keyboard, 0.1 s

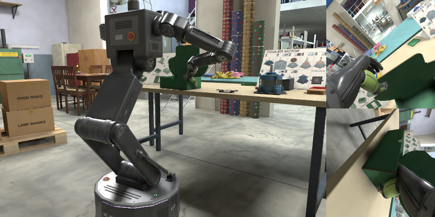R 212 164 1742, 52 74 43, -67 4 74, 3, tips 11 37 123, 17 55 123, 4 56 123, -12 56 121, -27 56 109. L 138 -139 1890, 18 97 18, -68 26 -68, 40, tips 15 -19 124, 21 -74 125, 4 -74 125, -13 -75 122, -28 -77 109. Base. Camera 968, 0 18 98, 100 1 0

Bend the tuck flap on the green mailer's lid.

R> x3 L> d3 f8 w3 x1
